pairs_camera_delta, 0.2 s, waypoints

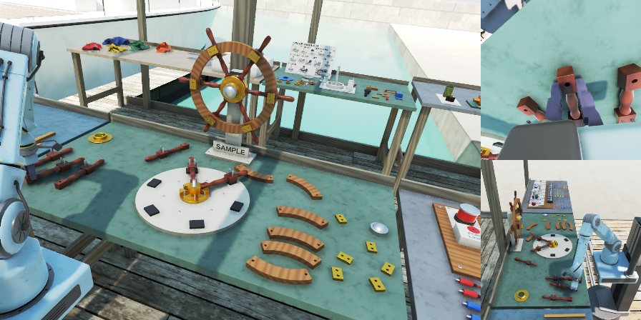R -699 52 1083, -8 88 47, -80 -34 49, 21. Base. Camera 651, 8 -87 -48

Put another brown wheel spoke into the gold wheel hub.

position x=+12 y=-32 z=-18 rotation rx=-0.3 ry=+3.6 rz=+1.9 grip=-21 | base forward=+0 left=+0 turn_left=+0.0
